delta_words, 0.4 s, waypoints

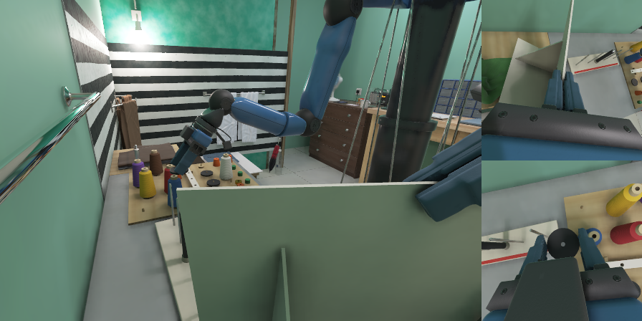R -179 269 657, -56 79 -25, -41 -1 91, 53. L 152 90 168, -72 69 10, -4 -18 98, 7. Base. Camera 443, 1 36 93, 100 -2 0

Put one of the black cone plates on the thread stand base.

R left 11 up 3 near 67 tipaway 0 close 10 L up 1 close 7 B500500500
